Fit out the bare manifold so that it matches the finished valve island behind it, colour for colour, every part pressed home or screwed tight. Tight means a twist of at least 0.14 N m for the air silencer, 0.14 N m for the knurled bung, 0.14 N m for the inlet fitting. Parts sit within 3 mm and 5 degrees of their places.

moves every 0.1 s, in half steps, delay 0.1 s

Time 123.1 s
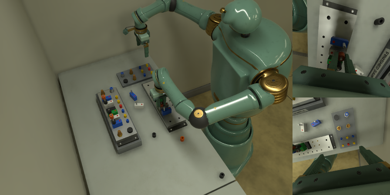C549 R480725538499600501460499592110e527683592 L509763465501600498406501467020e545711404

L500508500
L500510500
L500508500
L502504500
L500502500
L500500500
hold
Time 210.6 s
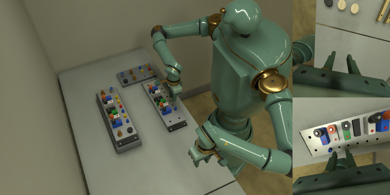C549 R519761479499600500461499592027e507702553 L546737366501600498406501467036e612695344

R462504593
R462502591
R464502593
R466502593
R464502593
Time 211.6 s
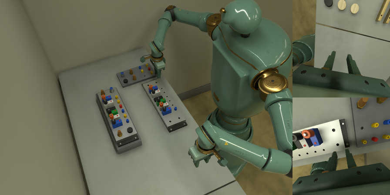C549 R499763527499600500461500592027e530697595 L546737366501600498406501467036e612695344

R467506575
R474510559
R484518539
R491524522
R498522510
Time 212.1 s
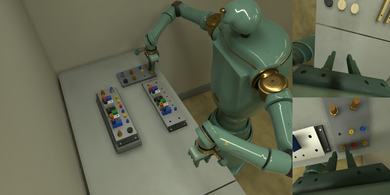C549 R493765542499600500461500592027e536696599 L546737366501600498406501467036e612695344

R500516502
R502508500
hold
hold
hold
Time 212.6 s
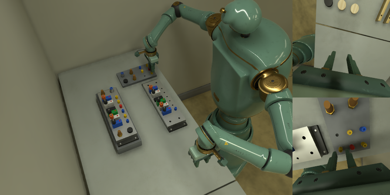C549 R492769543499600501461499592027e536697600 L546737366501600498406501467036e612695344

R500504498
R498508496
R498514496
R500516498
R500518500
R502518500
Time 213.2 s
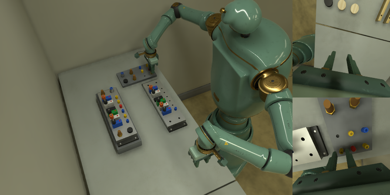C549 R492772543499600501461499592027e535699599 L546738366501600498406501467036e612695344

R502516500
R502512500
hold
hold
hold
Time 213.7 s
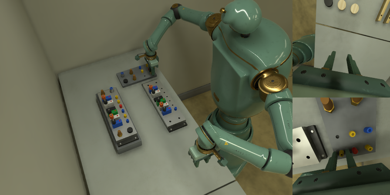C549 R492775543499600501461499592027e535700598 L546738366501600498406501467036e612695344

R500500500500500500473
hold
hold
hold
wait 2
R500494500
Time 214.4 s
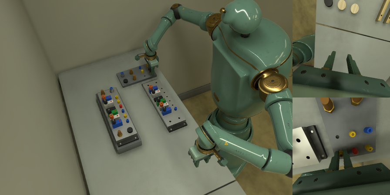C549 R492775543499600501461499592014e535700598 L546738366501600498406501467036e612695344

R500486500
R502476500
R502468498
R502456496
R504450490
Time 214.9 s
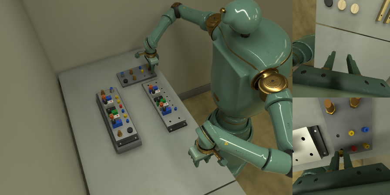C549 R492769542499600501461499592014e535698599 L546738366501600498406501467036e612695344

R513452469
R524462445
R533476423
R538488413
R542498408
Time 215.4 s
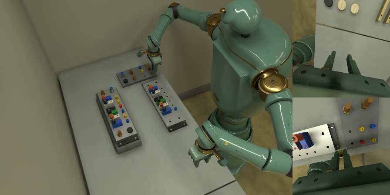C549 R499760527499600501461499592014e528698593 L546738366501600498406501467036e612695344

R544500406
R544500406
R542498406
R540498406
R540498406
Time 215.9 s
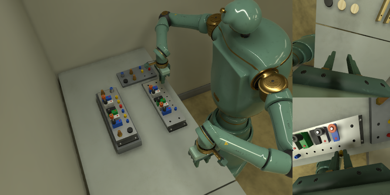C549 R509760503499600501461499592014e515701574 L546737366501600498406501467036e612695344

R538498407
R538498411
R535500417
R531504425
R527510437
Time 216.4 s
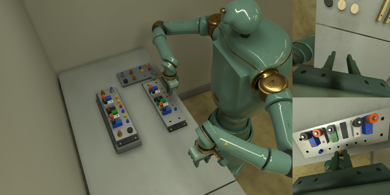C549 R519761480499600501461499592014e506701551 L546738366501600498406501467036e612695344

R522516451
R513524471
R504526488
R502522498
R502514502
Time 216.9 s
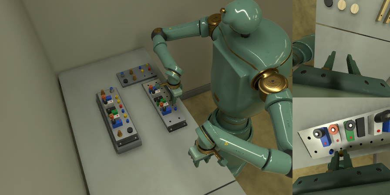C549 R522766473499600501461499592014e506705543 L546738366501600498406501467036e612695344

R502508502
hold
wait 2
R500500500
R498500500
R498502500
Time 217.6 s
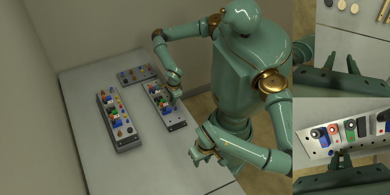C549 R522768473499600501461499592014e506706543 L546738366501600498406501467036e612695344

R498504500
hold
R500502500
R500504500
hold
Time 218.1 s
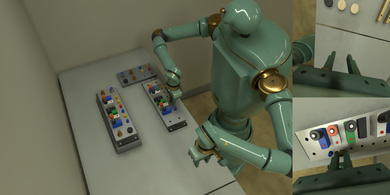C549 R521769473499600501461499592014e507707543 L546738366501600498406501467036e612695344

R500504500
hold
R502504502
hold
R500504502
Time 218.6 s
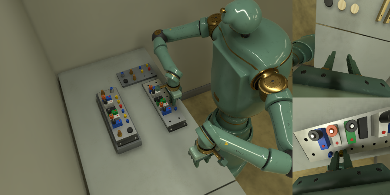C549 R521770473499600500461499592014e507708543 L546738366501600498406501467036e612695344

R500504502
R500504502
hold
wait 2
R500502500
R498504500
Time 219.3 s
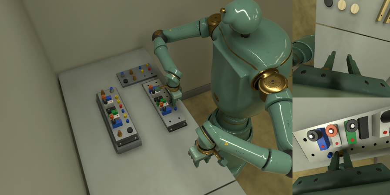C549 R521771473499600500461499592014e507708544 L546738366501600498406501467036e612695344

R498506502
R500506502
R500506502
R500506500
R500506500
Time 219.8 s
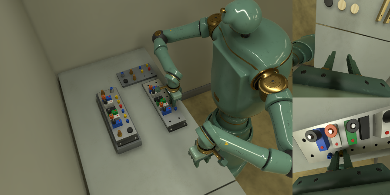C549 R521772473499600500461499592014e507709544 L546738366501600498406501467036e612695344

R498508502
hold
R498510502
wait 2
R498508502
R498504502
R498502502
R500498502
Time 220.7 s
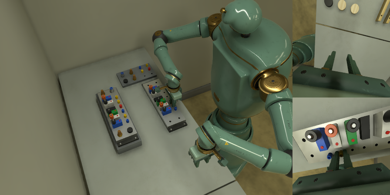C549 R521772473499600501461499592014e507709543 L547738366501600498406501467036e612695344

R500496500
hold
R498494500
hold
hold
R498494500500500502514
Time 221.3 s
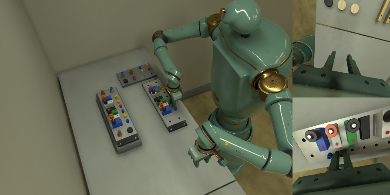C549 R521772473499600501461499592014e507709543 L546737366501600498406501467036e612695344

R498494500500500502512
hold
hold
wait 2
R502494500
R502486500
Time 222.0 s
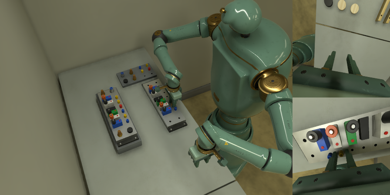C549 R521771473499600501461499592026e507708543 L546738366501600498406501467036e612695344

R502474500
R498464506e496482506
R489464522
R480468539
R468478559
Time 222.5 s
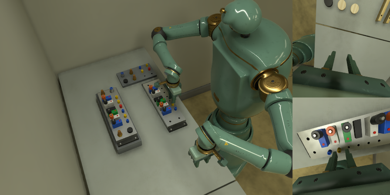C549 R519763477498600500461499592026e506703548 L546738366501600498406501467036e612695344

R459488572
R452496584
R450500590
R450502590
R450500588
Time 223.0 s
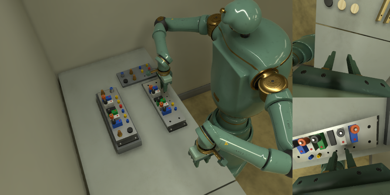C549 R507762498499600500461499592026e513701570 L546738366501600498406501467036e612695344

R450500584
R450504584
R448504588
R448500590
R448498588
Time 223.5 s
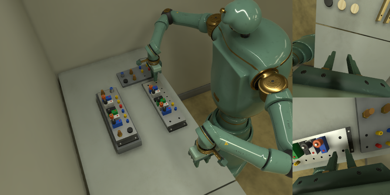C549 R493762521499600500461499592026e523699587 L546738366501600498406501467036e612695344

R450500586
R452502586
R452500584
R455500582
R455502576
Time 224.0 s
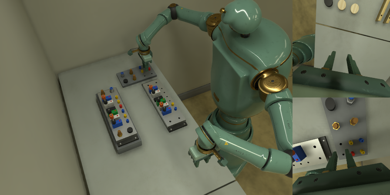C549 R481762541499600500461499592026e530697594 L546737366501600498406501467036e612695344

R461506568
R468510557
R476518539
R487526523
R496524510
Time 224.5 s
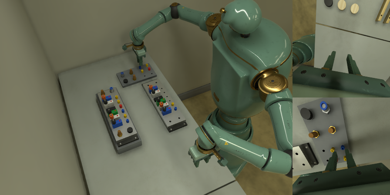C549 R473767556499600500461499592026e532698596 L546737366501600498406501467036e612695344

R500516502
R502508500
hold
hold
hold
R500504500
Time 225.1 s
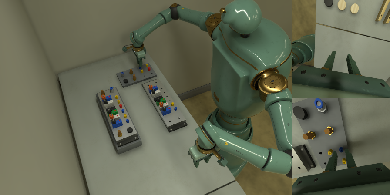C549 R473769556499600501461499592026e532699596 L546737366501600498406501467036e612695344

R498510500
R498514500
R498516500
R500518500
R500518500
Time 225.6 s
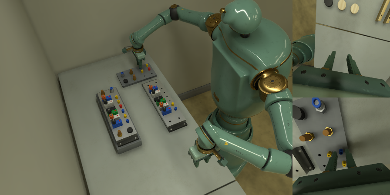C549 R472773556499600501461499592026e532700596 L546738366501600498406501467036e612695344

R500514500
R500510500
R502506500
hold
hold
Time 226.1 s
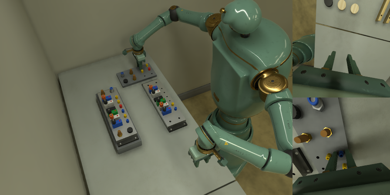C549 R472775556499600501461499592026e531701595 L546738366501600498406501467036e612695344

hold
R500498502500500500474
hold
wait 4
R500494500
R500488500
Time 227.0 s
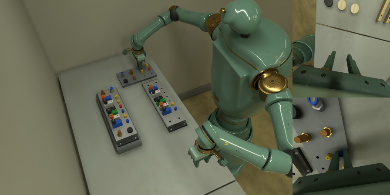C549 R472775556499600501461499592014e531701595 L546738366501600498406501467036e612695344

R500478500
R500468500
R502458498
R506450490
R519452469
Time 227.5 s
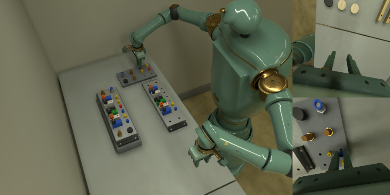C549 R472768556498600501461499592014e532698596 L546738366501600498406501467036e612695344

R532460447
R543474430
R549488420
R552494414
R554496412
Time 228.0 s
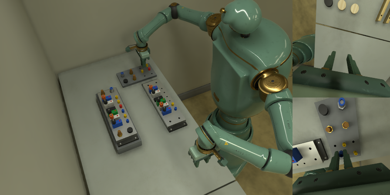C549 R482760540498600501461498592014e529698594 L546738366501600498406501467036e612695344

R556498410
R556502408
R554502408
R554500408
R554498410
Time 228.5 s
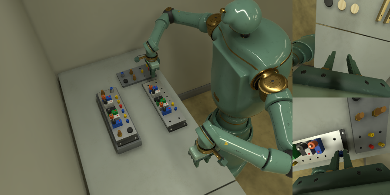C549 R496760516498600501461498592014e520700583 L546738366501600498406501467036e612695344

R556498410
R554500414
R552500416
R547500422
R543502430
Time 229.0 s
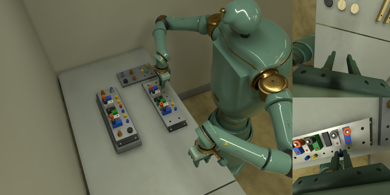C549 R510760493498600501461498592014e510701563 L546738366501600498406501467036e612695344

R539510440
R530518451
R517526473
R508528490
R502524498
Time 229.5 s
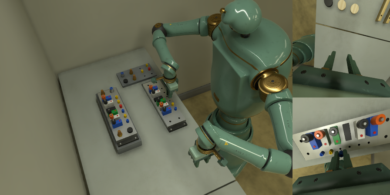C549 R517765481499600501461498592014e507705552 L546738366501600498406501467036e612695344

R500516500
hold
hold
hold
R502500500
R502502500
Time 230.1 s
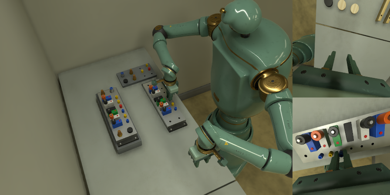C549 R517768481499600501461499592014e508707552 L546738366501600498406501467036e612695344

R502504500
R502504500
hold
R502502500
R502502500
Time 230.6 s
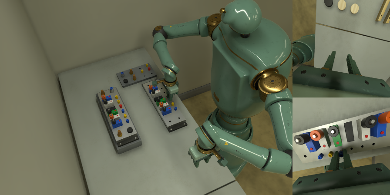C549 R517769481499600501461499592014e508707552 L546738366501600498406501467036e612695344

R502504500
R500504502
R500504502
R500504500
R500504500
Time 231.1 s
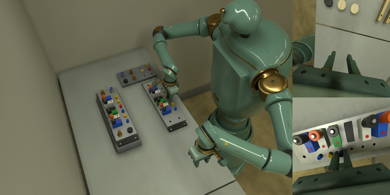C549 R517770481499600501461499592014e508708552 L546738366501600498406501467036e612695344

R500504500
R500504500
hold
hold
R500500500
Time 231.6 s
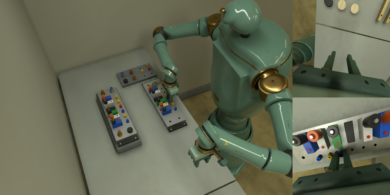C549 R517771481499600501461499592014e508709552 L546738366501600498406501467036e612695344

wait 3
R500502500
R500504500
R500506500
R500506500
R500506500
R498506500
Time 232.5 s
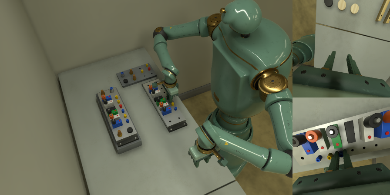C549 R517772481499600501461499592014e509709552 L546737366501600498406501467036e612695344

R500508500
R500512500
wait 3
R500510502
R500506502
R500502500
R500498500
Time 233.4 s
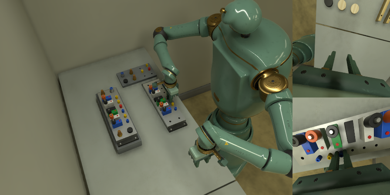C549 R517772481499600501461499592014e508709552 L546738366501600498406501467036e612695344

hold
R500496500
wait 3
R500496500500500500514
R500496502500500500512
hold
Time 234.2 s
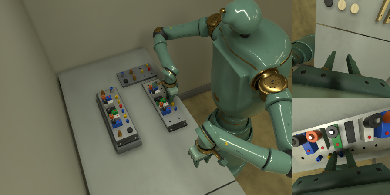C549 R517771481499600501461499592027e508709552 L546737366501600498406501467036e612695344

hold
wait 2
R502492500
R502484500
R500474500
R498468504
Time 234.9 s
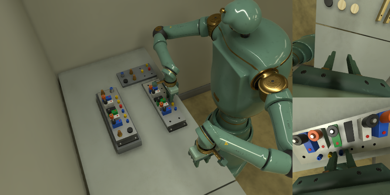C549 R517768481499600501461499592026e508707552 L546738366501600498406501467036e612695344

R491466522
R482470543
R473480567
R467488581
R464494589
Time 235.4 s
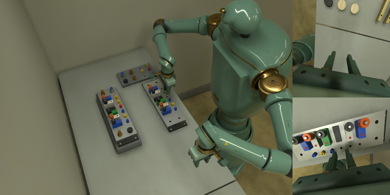C549 R512762494499600500461499592026e511701566 L546738366501600498406501467036e612695344

R462498593e544498586
R462500595
R462502595
R462502595
R462500595
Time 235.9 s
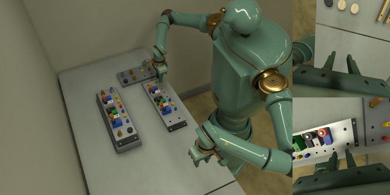C549 R502762518499600500461499592026e523700587 L546738366501600498406501467036e612695344

R462500595
R464502593
R464504589
R467504583
R471508575
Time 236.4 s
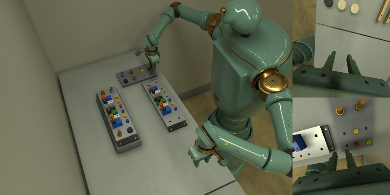C549 R492763541499600500461499592026e535696599 L546738366501600498406501467036e612695344

R475512565
R484520545
R491526528
R496524510
R498516504
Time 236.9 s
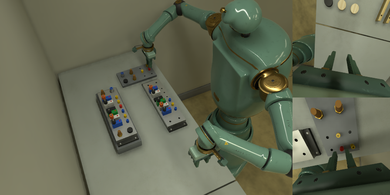C549 R488768552499600501461499592026e539696602 L546738366501600498406501467036e612695344

R500508500
hold
hold
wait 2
R500504500
R500508500
